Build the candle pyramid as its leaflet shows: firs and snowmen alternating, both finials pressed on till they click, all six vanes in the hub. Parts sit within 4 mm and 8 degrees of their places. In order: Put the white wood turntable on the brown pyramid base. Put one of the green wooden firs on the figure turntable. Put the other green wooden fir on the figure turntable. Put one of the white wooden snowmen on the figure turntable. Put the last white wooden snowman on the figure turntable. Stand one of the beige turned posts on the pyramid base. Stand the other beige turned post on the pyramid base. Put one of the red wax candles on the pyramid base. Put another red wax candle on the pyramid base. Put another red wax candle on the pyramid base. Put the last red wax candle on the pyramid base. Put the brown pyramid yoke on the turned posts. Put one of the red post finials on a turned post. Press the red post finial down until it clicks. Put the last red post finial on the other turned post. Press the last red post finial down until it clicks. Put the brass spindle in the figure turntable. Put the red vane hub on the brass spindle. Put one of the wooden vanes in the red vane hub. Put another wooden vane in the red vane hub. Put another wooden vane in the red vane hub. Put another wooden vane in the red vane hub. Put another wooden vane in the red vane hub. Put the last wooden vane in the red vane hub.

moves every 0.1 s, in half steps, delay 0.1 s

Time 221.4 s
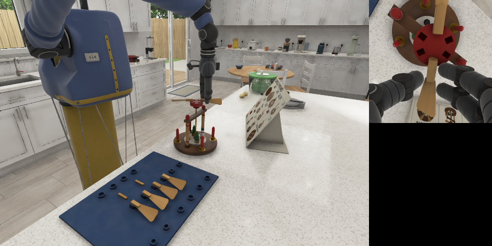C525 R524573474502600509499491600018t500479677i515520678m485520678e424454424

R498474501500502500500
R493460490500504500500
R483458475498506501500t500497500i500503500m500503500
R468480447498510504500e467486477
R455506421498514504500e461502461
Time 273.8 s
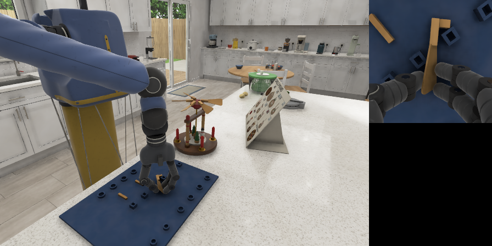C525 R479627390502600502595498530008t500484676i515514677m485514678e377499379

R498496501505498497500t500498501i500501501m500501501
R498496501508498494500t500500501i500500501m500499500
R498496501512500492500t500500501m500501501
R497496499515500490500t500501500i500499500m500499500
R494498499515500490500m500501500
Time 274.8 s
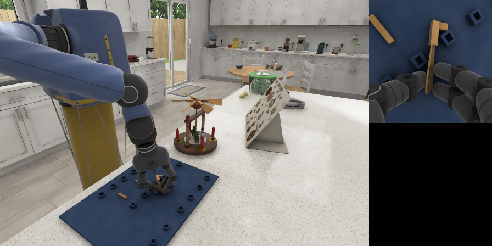C525 R478626390513597521594481529006t500485676i515514678m485514678e364504375

hold
R499496503502500499500
R498496501504500495500
R497496502507502493500
R496496501510502490500
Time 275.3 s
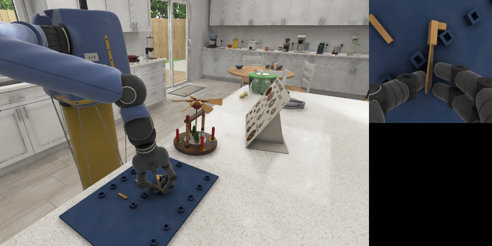C525 R478626390516596523593478528007t500485677i515514678m485514678e360505374

R497496502511502488500
R497496502509500489500
R498496504508500490500
R499496503505500494500
hold
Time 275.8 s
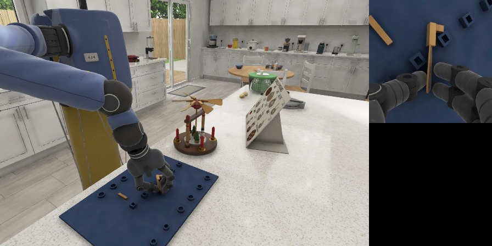C525 R478626390524592530591468525007t500485677i515514678m485514678e353509372

R501498502502500499500
R501498504
hold
hold
hold
hold
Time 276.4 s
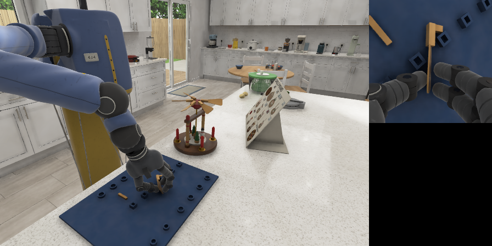C525 R478625390525592531591467525007t500485677i515514678m485514678e352510372

R501498504
hold
hold
hold
Rt500505500i500495500m500495500
hold
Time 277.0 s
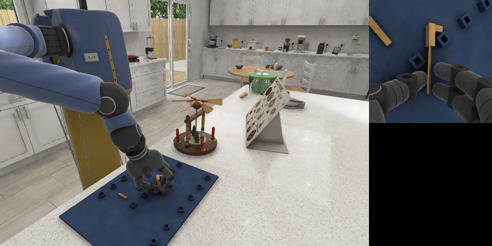C525 R478626390525592531591467525006t500485677i515513678m485513678e353510372

Rt500505500m500495500
Rt500501500i500500499m500499500
Rt500506497i500497498m500495498
Rt500511494i500492496m500491495
Rt500514493i500490496m500489495
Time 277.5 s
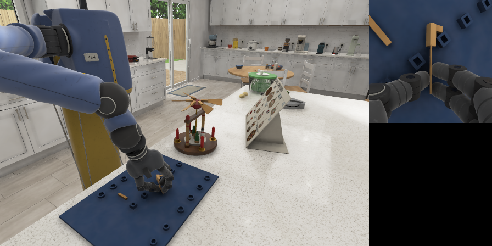C525 R478626390525592531591467525000t500489676i515510677m485510678e353510372

Ri500490496
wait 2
R499492503
R499486503
R499480503
R499476503
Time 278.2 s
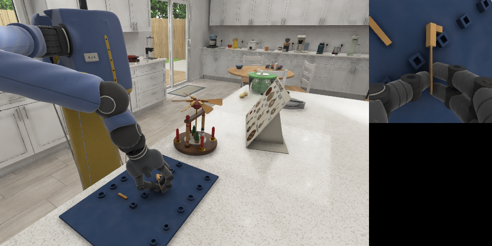C525 R478624390525592531591467525000t500490676i515509677m485510678e352509372

R501468504
R501462504
R499464503e501482502
R499472503
R499484503
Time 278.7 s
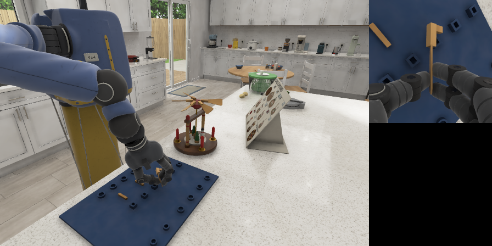C525 R478617390525592531591467525000t500490676i515509677m485510678e351505372

hold
hold
hold
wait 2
R499494503e500508500
Re500512500
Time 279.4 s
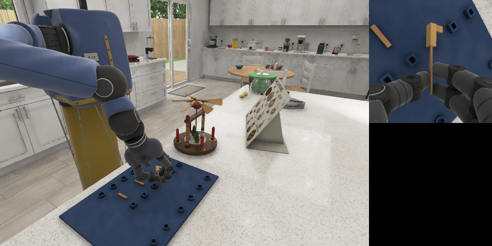C525 R478616390525592531591467525000t500490676i515509677m485510678e351505372

Re498514501
Re498514501
Re498520501
Re498520501
Rm500489495e498524501
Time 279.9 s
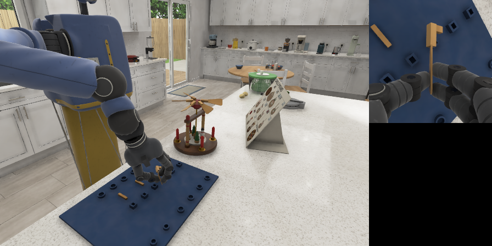C525 R478615390525592531591467525000t500490676i515509677m485510678e350508373

R501496504e498526501
Re498526501
Re498524501
Re498522501
Re499522503
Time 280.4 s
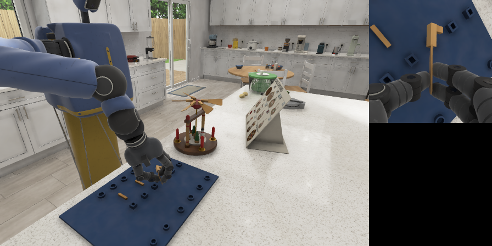C525 R478615390525592531591467525000t500490676i515509677m485510677e348514373

Re499524503
R499498503e498526504
Re498526504
R499498503e499524503
Re501518502
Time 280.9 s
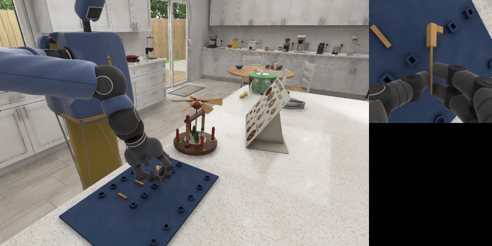C525 R478616390525592531591467525000t500490676i515509677m485510677e347519374

Re501514502
R501500504
hold
hold
hold
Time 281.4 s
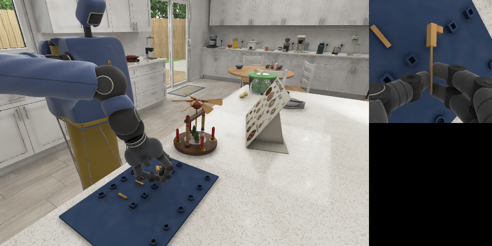C525 R478615390525592531591467525000t500490676i515509677m485510677e348520374

hold
hold
B495506500
B485518501
B476530501
B471537501
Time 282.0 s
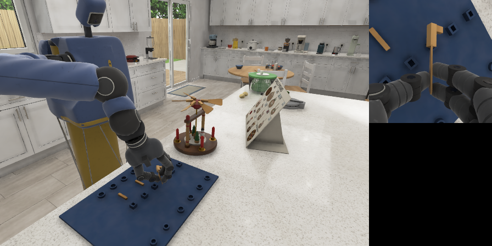C525 R479617395525592532591467525000t500490676i515509677m485510677e349520383

B470538500
B473533500
B482523500
hold
hold
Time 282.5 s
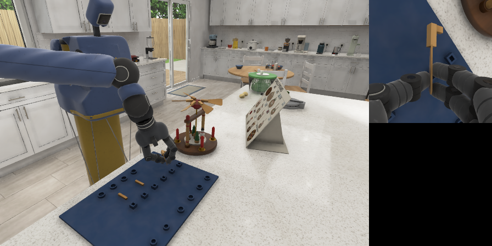C525 R480615417525592531591467525000t500490676i515509677m485510677e350521400

hold
hold
hold
hold
hold
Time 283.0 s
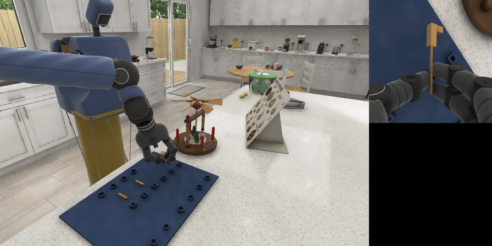C525 R480615416525592531591467525000t500490676i515509677m485510677e350520400

hold
R499486503
R501470504
R503444508498498501500
R505424511498494504500
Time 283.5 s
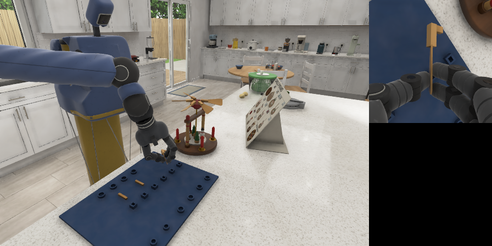C525 R480612416525592531591467525000t500490676i515509677m485510677e350518401

R508406519497488507500e535440519
R514398527495482511500e555422530
R521398534492476513500e579414540
R527404542490470517500e600410553
R528416548489468520500e609390573
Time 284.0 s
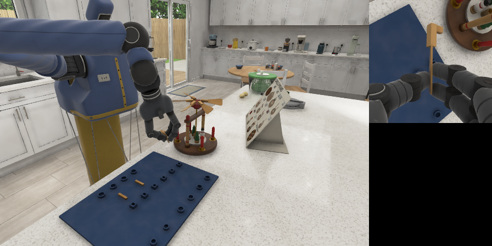C525 R484588422514594530588475540000t500490676i515509677m485510677e364498409

R530428550488466518500e611372594
R530438550485466517500e606370609
R528446548484466516500e607378620
R526454548484466516500e601390629
R526460548483466514500e596412626
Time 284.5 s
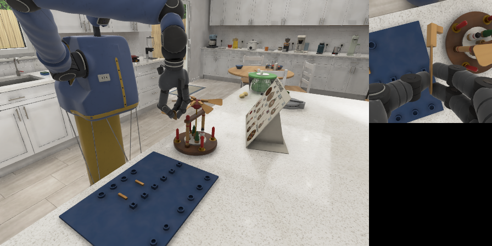C525 R490572433492598520575493566000t500490676i515509677m485510677e389466437

R526464548483466514500
R526468548482466512500
R526472548481466511500
R526474548480466509500
R525476551480466509500
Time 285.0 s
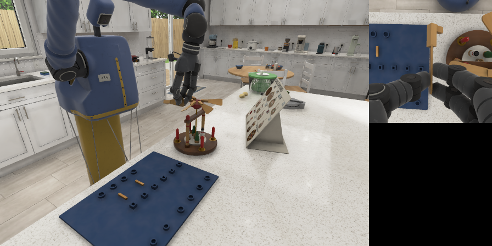C525 R497564444478598500551511585000t500490676i515509677m485510677e407453464

R524478552480468509500
R525480551480468506500e542476590
R525482551480466506500
R522482550479466505500
R524484549480466502500
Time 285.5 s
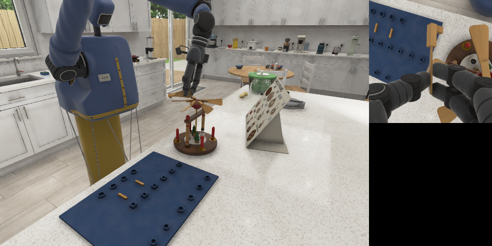C525 R503559456475594476522529593000t500490676i515509677m485510677e416445487

R524486549480466502500
R522486550478466500500
R522488550480466499500
R522488550479466498500
R521490549481466496500e501488536
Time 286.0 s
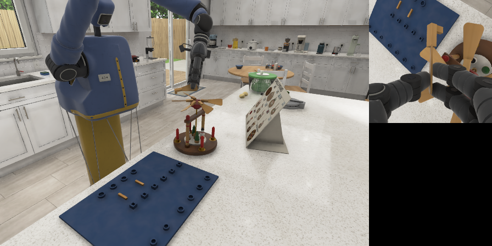C525 R510556467486587453494546588000t500490676i515509677m485510677e417440502

R521492549479466495500
R521492549481468494500
R521494549481468494500
R521494549480466492500e491488523
R520496547480466492500e495498496
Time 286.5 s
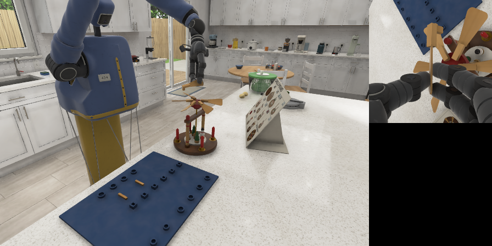C525 R516554478506577437472562573000t500490676i515509677m485510677e415436512

R519498545482466491500e496498491
R519502545483466490500e493496505
R519508545484466487500e496494515
R519518545484466487500e507506493
R517534539488472489500e525524466
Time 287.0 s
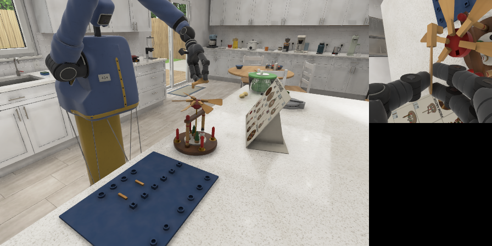C525 R522555489533565431459575551000t500490676i515509677m485510677e414435512

R513550530492478491500e534532472
R509548516494486495500
R501532509
R496514505
hold
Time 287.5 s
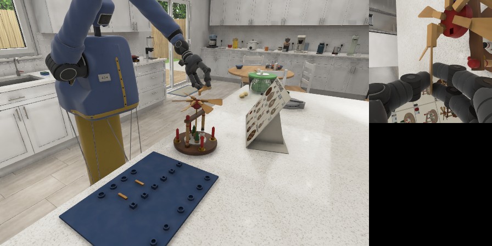C525 R525566494546559433456580541000t500490676i515509677m485510677e420440510

hold
hold
R501498502
hold
R499500503
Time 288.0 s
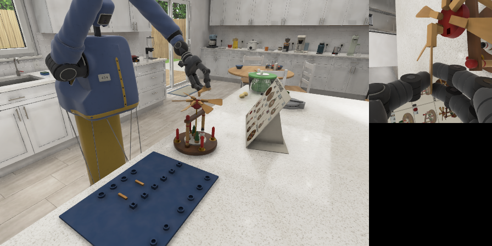C525 R525566494546559433456580541000t500490676i515509677m485510677e420440509

R499504498
R499510496497500499500
R502512496
R502512499
R499510503
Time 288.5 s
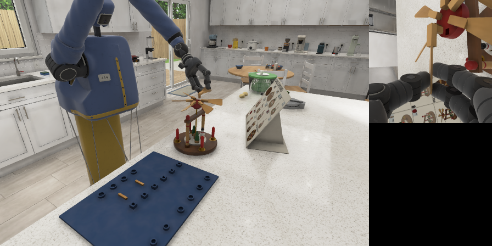C525 R525568493546558433456581540000t500490676i515509677m485510677e422442509

R498508504
hold
hold
hold
R497500502498500501500
R497504502
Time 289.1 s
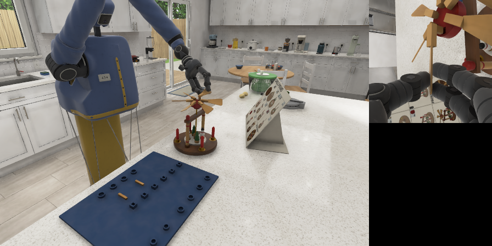C525 R525570493546558433456581540000t500490676i515509677m485510677e423442510

R498506504
R499504503
R499502503
hold
hold
